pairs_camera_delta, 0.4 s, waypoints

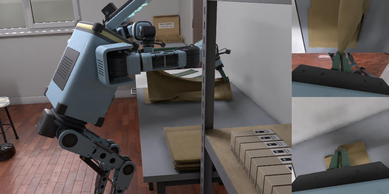R 457 -107 1647, 49 86 12, -14 22 -97, 8. L 21 -168 1663, 4 99 14, -8 14 -99, 5. Base. Camera 570, -5 -94 -34

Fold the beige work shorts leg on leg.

R: position x=-6 y=+2 z=+4 rotation rx=-2.3 ry=-0.6 rz=-0.9 grip=-1 | L: position x=-20 y=-4 z=+13 rotation rx=-3.8 ry=-2.6 rz=-0.7 grip=+2 | base forward=+0 left=+0 turn_left=+0.0
